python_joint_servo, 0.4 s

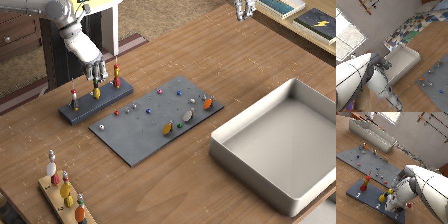R joints 97 86 -84 124 -102 58 -121, 531 -228 106, 1 7 -100, 99 13 2, 13, tips 16 30 122, 18 71 124, 7 47 79, -10 43 70. L joints 99 54 -56 100 77 -97 65, 678 135 323, 0 0 -100, -100 0 0, 104, tips 9 10 133, 25 -112 135, 6 -113 135, -11 -113 131. Torso joints 571. Camera 1686 -809 1203, -58 43 -69, 56 83 5
right.servo_j([1.689, 1.508, -1.472, 2.160, -1.774, 1.009, -2.104])
right.gripper.move(0.013)
right.move_thumb(0.016, 0.030, 0.122)
right.move_index(0.018, 0.071, 0.124)
right.move_middle(0.007, 0.047, 0.079)
right.move_ring(-0.010, 0.043, 0.070)
left.servo_j([1.728, 0.939, -0.970, 1.748, 1.344, -1.702, 1.140])
left.gripper.move(0.104)
left.move_thumb(0.009, 0.010, 0.133)
left.move_index(0.025, -0.112, 0.135)
left.move_middle(0.006, -0.113, 0.135)
left.move_ring(-0.011, -0.113, 0.131)
torso.move(0.571)

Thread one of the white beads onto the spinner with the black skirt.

right.servo_j([1.778, 1.517, -1.466, 2.097, -1.666, 1.069, -2.164])
right.gripper.move(0.012)
right.move_thumb(0.016, 0.031, 0.122)
right.move_middle(0.007, 0.047, 0.080)
right.move_ring(-0.010, 0.043, 0.071)
left.servo_j([1.729, 0.938, -0.970, 1.746, 1.344, -1.702, 1.139])
